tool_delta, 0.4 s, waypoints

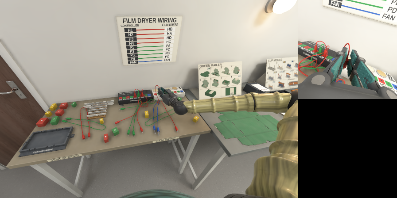R 89 475 705, -44 8 89, 90 0 44, 13. Base. Head -17 38. Camera 610, 0 61 79, 100 0 0

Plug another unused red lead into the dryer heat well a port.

R480510570501507500487 B500500500
